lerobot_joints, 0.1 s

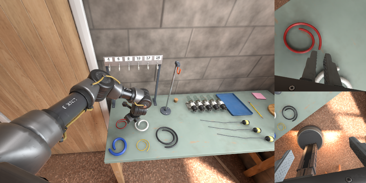R joints 157 -6 142 76 84 71 -131, 487 -313 1501, 0 0 -100, 0 -100 0, 110. L joints 80 8 -122 70 -70 -18 38, 590 225 901, 21 37 -90, 87 -50 0, 14. Torso joints 889. Base. Head 18 41. Camera 131 25 1593, 72 23 -66, 30 -95 0
{"right_j1.pos": 156.7, "right_j2.pos": -5.6, "right_j3.pos": 141.8, "right_j4.pos": 76.5, "right_j5.pos": 83.8, "right_j6.pos": 71.5, "right_j7.pos": -131.1, "right_grip.pos": 100, "left_j1.pos": 80.4, "left_j2.pos": 7.8, "left_j3.pos": -122.4, "left_j4.pos": 69.8, "left_j5.pos": -70.5, "left_j6.pos": -18.3, "left_j7.pos": 37.7, "left_grip.pos": 13, "t1.pos": 889.4, "forward.pos": 0.0, "left.pos": 0.0, "turn_left.pos": 0.0, "pan.pos": 17.6, "tilt.pos": 41.3}

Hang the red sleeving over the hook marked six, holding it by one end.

{"right_j1.pos": 156.7, "right_j2.pos": -5.7, "right_j3.pos": 141.6, "right_j4.pos": 76.6, "right_j5.pos": 83.8, "right_j6.pos": 71.4, "right_j7.pos": -131.2, "right_grip.pos": 100, "left_j1.pos": 78.2, "left_j2.pos": 7.4, "left_j3.pos": -123.3, "left_j4.pos": 65.6, "left_j5.pos": -68.1, "left_j6.pos": -18.1, "left_j7.pos": 35.2, "left_grip.pos": 13, "t1.pos": 889.5, "forward.pos": 0.0, "left.pos": 0.0, "turn_left.pos": 0.0, "pan.pos": 17.6, "tilt.pos": 41.3}
